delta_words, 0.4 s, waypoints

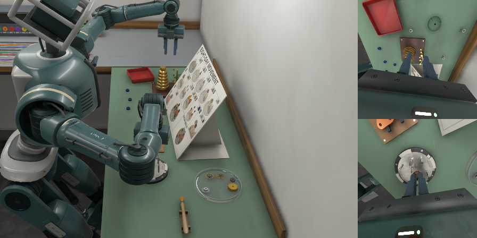R -47 870 1092, 0 100 0, 99 0 -13, 7. L 1 762 1706, 1 100 -1, 100 -1 -7, 30. Base. Camera 935, 3 55 84, 100 -5 0

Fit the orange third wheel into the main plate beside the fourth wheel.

R down 5 near 2 close 7 L tipaway 0 B500500500
